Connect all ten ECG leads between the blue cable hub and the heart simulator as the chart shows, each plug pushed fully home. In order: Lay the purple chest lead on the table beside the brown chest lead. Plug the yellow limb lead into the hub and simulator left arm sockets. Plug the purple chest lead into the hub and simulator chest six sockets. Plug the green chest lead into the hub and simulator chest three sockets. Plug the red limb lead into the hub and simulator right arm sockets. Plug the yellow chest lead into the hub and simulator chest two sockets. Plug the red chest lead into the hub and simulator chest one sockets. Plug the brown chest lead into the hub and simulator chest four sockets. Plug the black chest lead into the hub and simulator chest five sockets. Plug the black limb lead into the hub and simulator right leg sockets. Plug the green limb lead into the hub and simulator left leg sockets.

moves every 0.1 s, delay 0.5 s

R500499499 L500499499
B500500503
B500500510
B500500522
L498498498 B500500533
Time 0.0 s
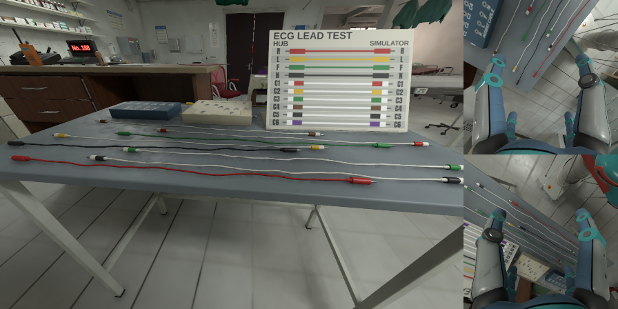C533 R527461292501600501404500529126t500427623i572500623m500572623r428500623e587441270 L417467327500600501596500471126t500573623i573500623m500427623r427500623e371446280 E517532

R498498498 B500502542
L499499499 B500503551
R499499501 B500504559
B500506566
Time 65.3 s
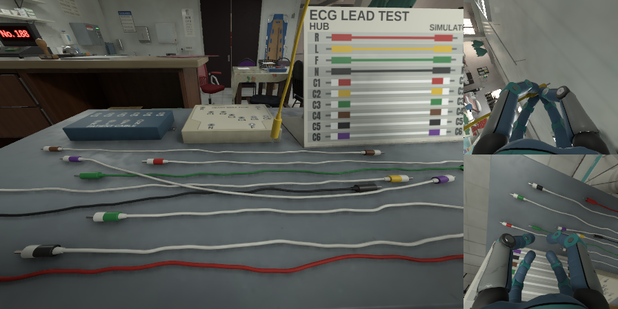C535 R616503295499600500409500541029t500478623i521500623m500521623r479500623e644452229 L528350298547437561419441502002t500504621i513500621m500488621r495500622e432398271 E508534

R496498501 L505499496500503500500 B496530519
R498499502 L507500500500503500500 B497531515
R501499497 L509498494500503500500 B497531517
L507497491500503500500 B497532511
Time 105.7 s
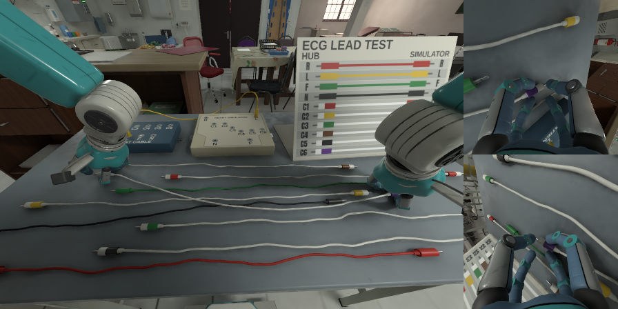C542 R595568300558579520424544549025t500481624i519500623m500519623r480500623e610470291 L423568315439579512432456441025t500520623i520500623m500481623r480500623e414469293 E498541

Rt500505500r505500500 Lt500495500r506500500
Rt500505500r505500500 L501502499t500495500r506500500
R500503500t500502500r505500500 Lt500495500r506500500
Rt500500499r506500499 Lt500497499i501500500m500499500r504500498
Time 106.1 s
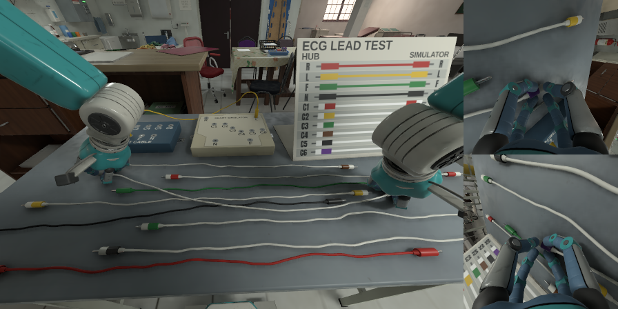C542 R594569300558579520425544549013t500488623i515500623m500515622r486500623e609471291 L424569315439579512432456441015t500513623i515500623m500485623r487500624e415470293 E498541

Rt500507496i493500497m500494498r509500495 L501503499t500488492i484500492m500516492r519500487
Rt500519487i477500486m500478487r525500481 Lt500478483i470500479m500530479r532500471
Rt500528478i465500471m500466473r534500466 Lt500472475i462500467m500537467r539500458
Rt500529475i463500466m500464468r537500460 Lm500536468
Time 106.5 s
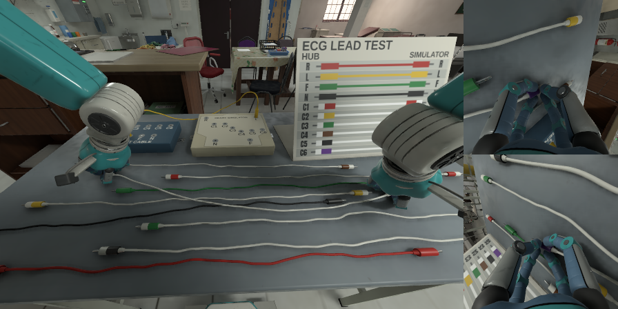C542 R594569300558579520425544549009t500493624i515500623m500515622r491500624e609471291 L424569315439579512432456441010t500508624i515500623m500485622r492500625e415470293 E498541

R499503499i463500467m500466470r536500462 Lt500474477
Rm500466469 Lt500475479r537500460
R499502499 L501502498
R499497499 L501497499
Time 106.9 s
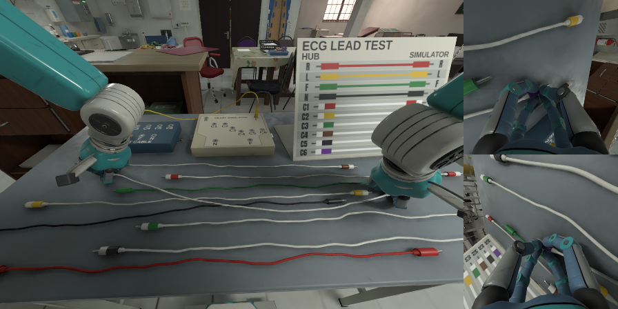C542 R595569300559579520425544549006t500494623i513500622m500513621r494500623e609471291 L424569315439578512432456441004t500506622i513500622m500488621r495500623e415470294 E498541

R499489500 L501489500
R497475504t500527477 L503475503
R495464507t500522483i469500476m500470477r531500472 L504463506t500481485i469500476m500530477r533500470
R494462509t500519487i473500481m500474482r528500477 L506461510t500483488i473500480m500526481r529500475
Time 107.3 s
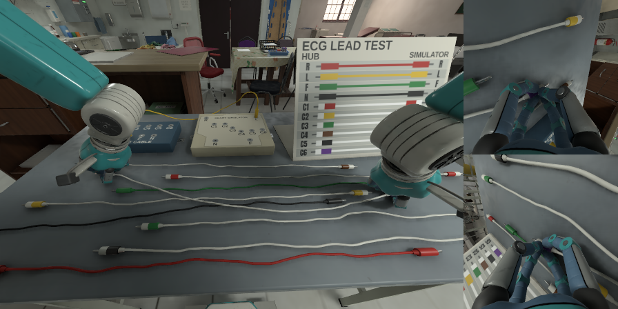C542 R594569300559578520425544549004t500495622i513500622m500512621r495500622e609471291 L424569315439578512432456441002t500504621i513500622m500488621r495500623e416470294 E498541

R493466511i473500480m500474481 L507466512
R495479508 L504479508e504486500
Rt500518486
Rr529500476 L501498499
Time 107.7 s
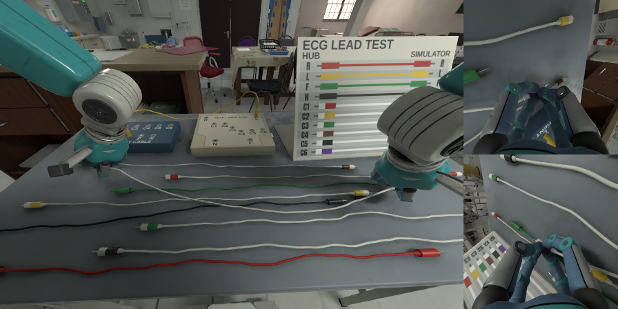C542 R594562301558579520424544549002t500497621i512500622m500513621r495500622e610467290 L425562316440579512432456442002t500503620i513500622m500488621r495500623e414466293 E498541

hold
hold
hold
R498496500501501501500 L501496500501499499500
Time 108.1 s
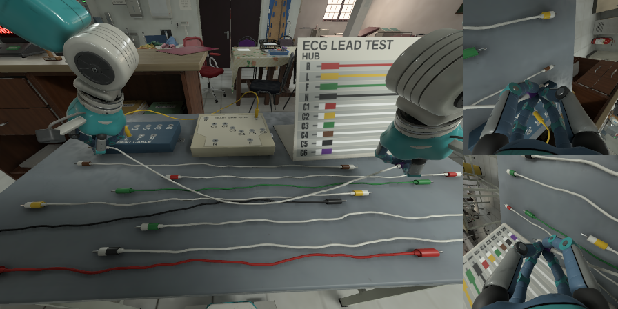C542 R591551305558579520424544549002t500498621i512500622m500513621r494500623e611458290 L427551320439579512432456441002t500504621i513500622m500488621r495500623e414457292 E498541

R490484506503504503500e498488500 L503484503503497497500
R481470513505507506500e496479499 L506470506505494494500
R475461517507511510500 L507461508507491490500
R472458519509514514500 L508457509509489487500
R471456520511517516500 L509455510510487485500
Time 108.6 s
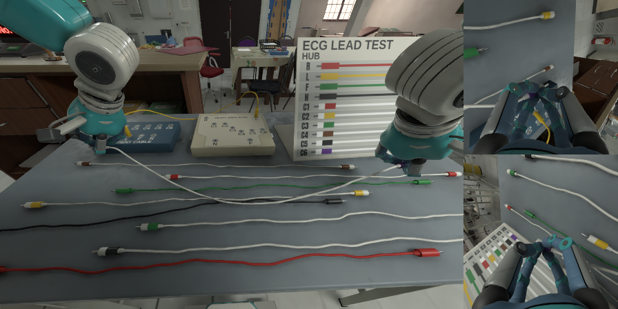C542 R591551305558579520424544549002t500498621i512500622m500513621r494500623e611458290 L427551320439579512432456441002t500504621i513500622m500488621r495500623e414456293 E498541

R470455521512519517500 L509454511511485484500
R467454524513520519500 L510453514513484483500e481475482
R465455527514521521500 L511452518514483482500e484478483
R463458530514523522500 L514454524514483480500e487484486
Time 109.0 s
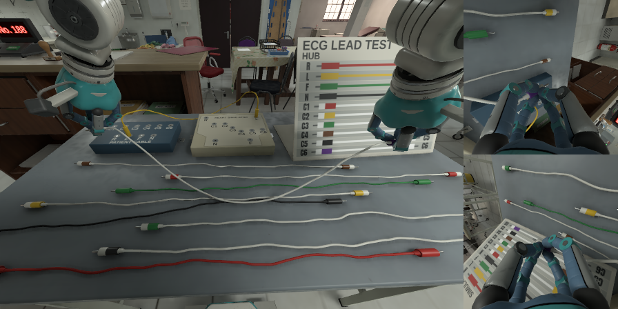C542 R583539311551584519427530562002t500498621i512500622m500513621r494500623e610450289 L430539323448584513434470431002t500504621i513500622m500488621r495500623e410449290 E498541

R460462533515523522500i473501480m499473480 L516459529514482480500
R457467538515524522500i473501480m499473480e483493507 L517466536515482479500
R456471542515524523500t500519485i472501478m499471478r530500473 L518471541515481479500
R455477544516523522500i472501478m499471478 L518480544515481479500t500482486i471500478m500528478r531500472
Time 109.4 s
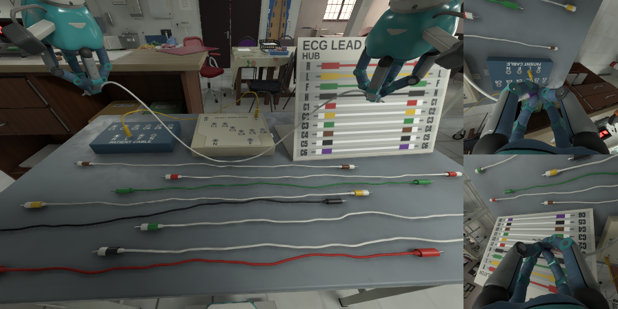C542 R568520321533591524444499583002t500498621i512500622m500513622r494500623e612442285 L435520329466592519447498415002t500503621i513500622m500488621r495500623e401438283 E498541

R455484545516524522500t500522482i469501474m499468474r533500469 L519489547515482479500t500479483i468500474m500531474r534500467
R455493547515523522500t500524479i466500469m500466470r536500464 L518503546515483480500t500477481i465500470m500534470r536500463
R457503548515522521500t500525478i464500467m500465468r537500462e463519517 L515517543515483481500t500476479i464500468m500535468r537500460e512522514
R465520544514521520500e466526515 L510533533514483482500e508526512
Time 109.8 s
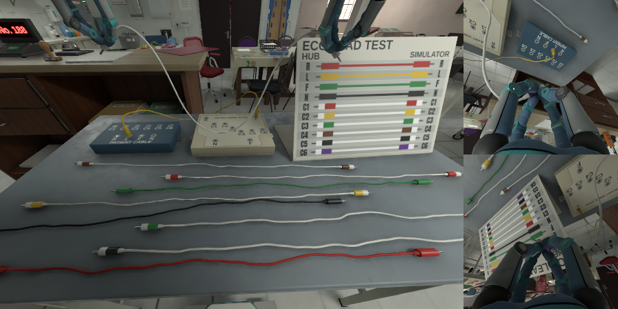C542 R551505337513592536482466592002t500498621i512500622m500513622r494500623e607438286 L443504343489594533476530408002t500503621i513500622m500488621r495500623e397433279 E498541

R475537536514520519500 L505544520513484483500e501532509
R489551521513519517500 L502551508512486484500e494537505
R501558505512517516500 L500551497511488485500
R509551484510514513500 L501542482510490488500
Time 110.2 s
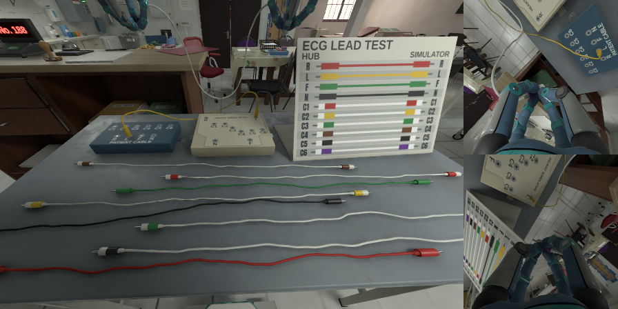C542 R531500358500584554528448581001t500498621i512500622m500513622r494500622e595441293 L452502363505586551514550415002t500503620i513500622m500488621r495500623e400439283 E498541

R512541465508511511500 L501533470508491490500t500481485i469500476m500530476r533500469
R513527456505506507500t500519484i470500475m500470476r532500471e523522495 L501527468505494494500t500484488i473500480m500526481r530500475
R511523456t500516487i474500480m500473480r529500476e521520494 L500527471502498498500
R508527468e515532493 L500530482
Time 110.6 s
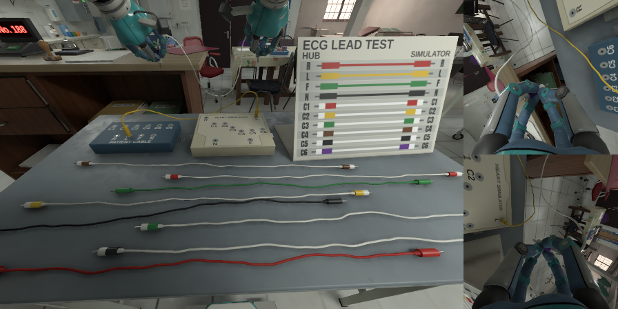C542 R522517372497572570563447557001t500499620i512500622m500513622r494500622e583455298 L454521372511573568545557431001t500503620i513500622m500488621r495500623e402452287 E498541

R505534481e510542491 L500533491
R503536491 L500531496
R501531496 L500525498
R500518498e496520496 L500514499
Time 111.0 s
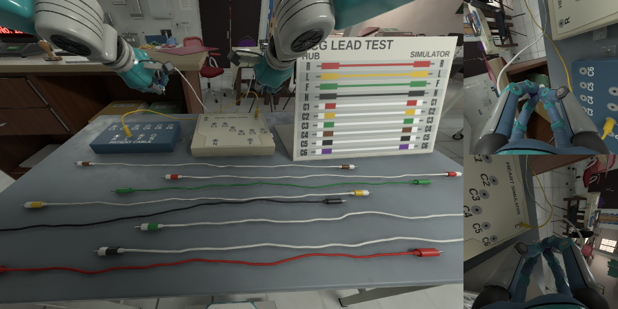C542 R527533358497564577576451543001t500499620i512500622m500513622r494500623e591469298 L454535361512565575559556442002t500503620i513500622m500488621r495500623e394468285 E498541

R500506499 L500504499
hold
hold
R500500499 L500499499
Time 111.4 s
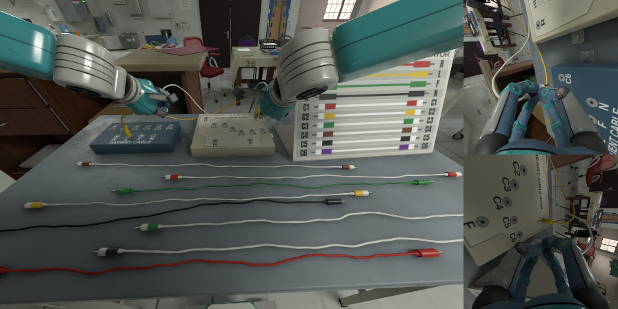C542 R529548351498564576576451543001t500499620i512500622m500513622r494500623e595484294 L454549358513565575559556442002t500503620i513500622m500488622r495500623e393478283 E498541

R498506497500501501500 L502505496499500501500
R496511495 L504511494499500502500e507504503
R498509497 L503509496e505504502
R501504501 L500504501
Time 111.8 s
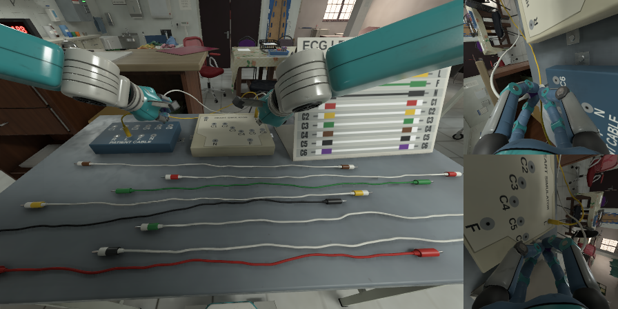C542 R529551351498564577576451543001t500499620i512500622m500513622r494500623e595489293 L454552358513565575559556442002t500503620i513500622m500488622r495500623e394482283 E498541

R503502502 L497502503
R503501502 L497501503
R502502501 L499501501
R501502500e502506497 L500502499
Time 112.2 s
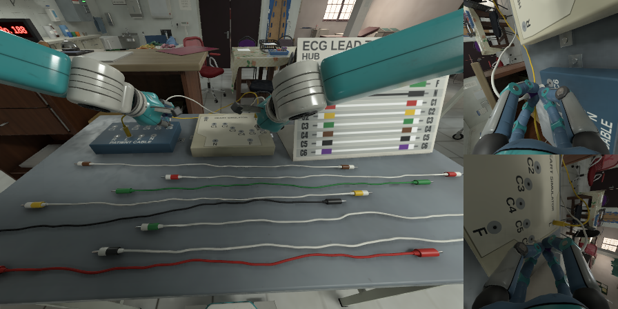C542 R528555350498564576577452543001t500499620i512500622m500513622r494500623e594491293 L455556356512565575558557441002t500503620i513500622m500488622r495500623e395483283 E498541

R500503499e502511495 L500503498
R500503499t500519485i470500476m500470476r532500471e501510496 L500503498
R500503499499500500500t500521482i467500472m500467472r535500466e501506497 L500503498499500500500t500481485i469500476m500530476r533500470
R500501499t500523479i465500468m500464468r537500462 Lt500479482i466500472m500533472r535500465
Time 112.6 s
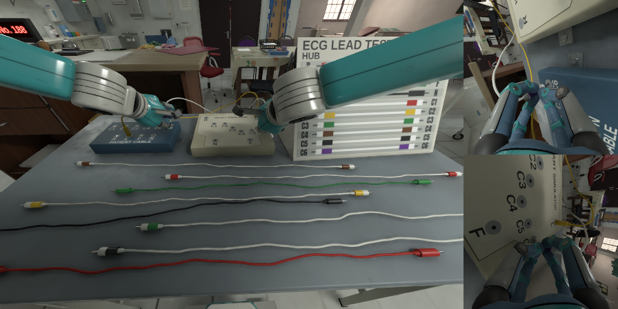C542 R529557351498564576577452543001t500499620i512500622m500513622r494500623e594492292 L454557358511565575558557441002t500503620i513500622m500488622r495500623e396484284 E498541

Ri465500467 Lt500476480i464500468m500535468r538500460
hold
L500500499
R500504498 L500503499i464500467
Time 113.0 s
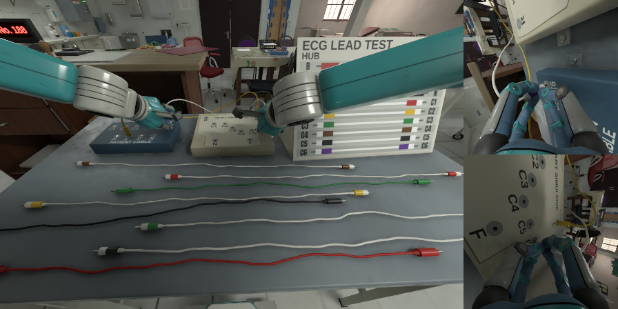C542 R528558351497564577577452543001t500499620i512500622m500513622r494500623e594496291 L454558358512565575558557441002t500503620i513500622m500488622r495500623e396485283 E498541

R500508498 L500507499
R500511499 L500509499
R500512499 L500511499
R501511499 L500510499
R501509499
L500509499
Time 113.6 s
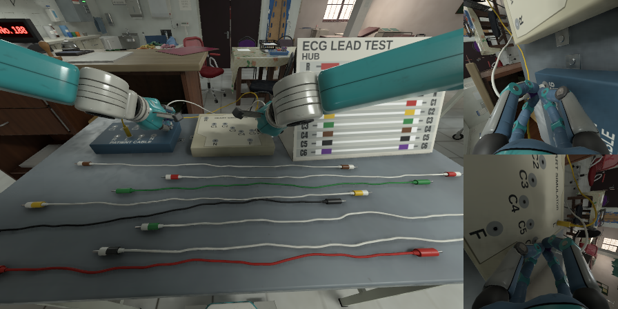C542 R528558351497564577577452543001t500499620i512500622m500513622r494500623e594496291 L454559358512565575558557441001t500503620i513500622m500488622r495500623e397486284 E498541

hold
hold
R501504499t500520483i467500472m500467472r534500467 L500504499t500480482i467500471m500533472r534500465
R501500499t500506493i481500486m500479486r519500484 L500500499t500493493i480500487m500520487r519500484
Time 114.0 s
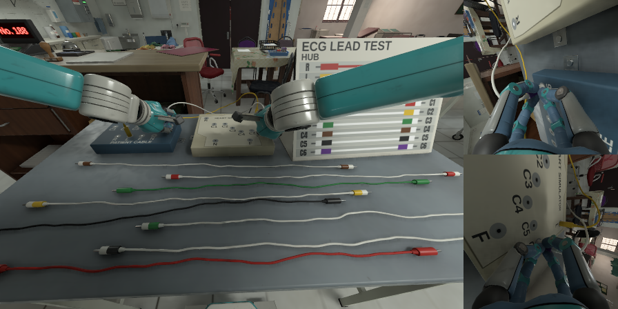C542 R528560352497563577577452542000t500500620i512500622m500513622r494500622e593498291 L454561358512565575558557442002t500503620i513500622m500488622r495500623e397488284 E498541

R501498499t500488502i500500499m500498499r496500498 L500499499t500510501i499500499m500501499r495500498
R501497499t500481503i507500501m500506501r487500500 L500498499t500516503i506500501m500493501r486500500
R501496499t500484504i508500502m500507502r488500502 L500496499i507500502m500492502
R501494499i507500501m500508501r490500502 L500494499i507500502m500493502r490500502
R501490494i506500501m500504501r491500502e503493502 L500490494t500507502e496491500
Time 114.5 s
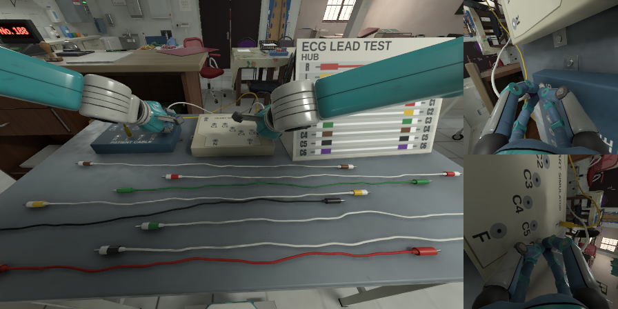C542 R528560352497564577577452542000t500500620i512500622m500513622r494500622e593498291 L454560358512565575558557442002t500503620i513500622m500488622r495500623e397488284 E498541

R500484489t500497500i503500500m500503500r491500501e506490503 L499484489t500508502i503500500m500497500r496500501e492487498
R500477482i501500500m500501500r496500501e509489502 L498476483t500505501i501500499m500499499e487484496
R501475479r499500500e510490501 L497474480t500501500e485484494
R501482486r501500500 L498482486e491491496
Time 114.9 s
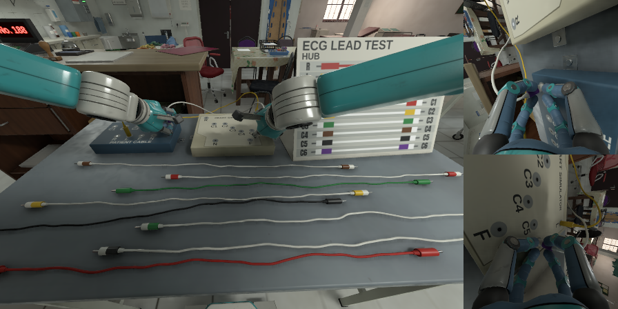C542 R528559351497565576577452543019t500484622i517500623m500517622r487500621e594497290 L454560357512566574558557441017t500514621i517500623m500483622r486500622e397487283 E498541

R500493494 Lr499500500e496496498
Rr501500500 Lm500500501
hold
R500497498 L500497498
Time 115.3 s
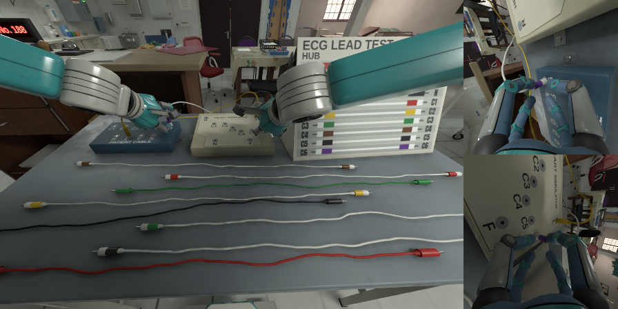C542 R529553346497565576577453543028t500480623i522500623m500521623r477500623e597494291 L454554353512566574558556441030t500523623i521500623m500479623r480500623e393482282 E498541

R500487491 L500490493
R503476483500499499500 L499483489
R512474477498496497500 L499478484498503503500
R522477474495493494500e524474497 L500477480495506507500
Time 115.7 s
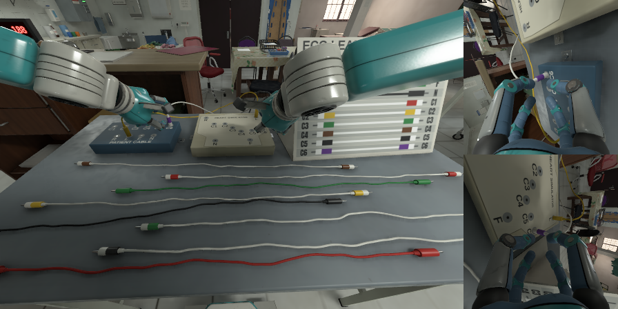C542 R529549343497565576577453543029t500479623i522500623m500521623r478500623e598492291 L453550350512566574558556441029t500522623i521500623m500479623r479500623e391479281 E498541

R534484474491489489500 L504480475492509511500
R542490474488485485500 L509485471489512513500
R548496474486481483500 L513491467486514516500
R551498475485479481500e537460478 L515494465485516518500e523468513
